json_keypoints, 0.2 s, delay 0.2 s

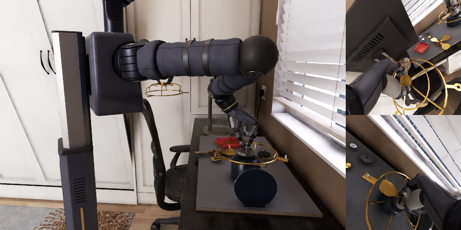R 474 -275 146, -6 -9 -99, 83 -56 0, 2, tips 17 35 124, 17 59 126, 7 45 63, -10 43 56, -22 42 50. L 404 322 325, 0 0 -100, -87 49 1, 33, tips 15 -24 124, 23 -71 126, 7 -72 125, -10 -43 56, -22 -42 51. Base. Camera -117 -932 454, 41 89 -23, 91 -42 -2
{"right": {"points": [480.9, -264.5, 264.9, 464.5, -268.7, 145.6, 482.6, -280.8, 145.5], "thumb": [16.6, 35.0, 124.0], "index": [17.0, 58.6, 126.0], "middle": [6.7, 45.1, 63.0], "ring": [-9.9, 43.0, 55.9], "little": [-22.0, 42.2, 50.5]}, "left": {"points": [404.9, 321.2, 445.4, 381.4, 334.7, 325.5, 427.5, 308.5, 325.3], "thumb": [15.3, -23.5, 124.3], "index": [22.7, -71.3, 125.6], "middle": [6.7, -71.8, 125.3], "ring": [-9.9, -43.2, 55.9], "little": [-21.8, -41.7, 51.1]}, "base": [0.0, 0.0, 0.000]}

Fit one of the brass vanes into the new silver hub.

{"right": {"points": [480.4, -265.6, 263.9, 464.8, -270.3, 144.6, 481.4, -281.4, 144.6], "thumb": [18.4, 48.8, 119.2], "index": [18.7, 43.4, 120.6], "middle": [6.7, 45.2, 63.0], "ring": [-10.1, 42.4, 55.7], "little": [-21.6, 42.2, 50.4]}, "left": {"points": [404.7, 320.8, 445.9, 387.6, 330.7, 326.0, 420.8, 311.9, 325.9], "thumb": [17.8, -42.6, 119.3], "index": [23.7, -61.7, 123.5], "middle": [4.7, -61.7, 121.2], "ring": [-10.0, -43.4, 55.7], "little": [-21.4, -41.7, 51.1]}}
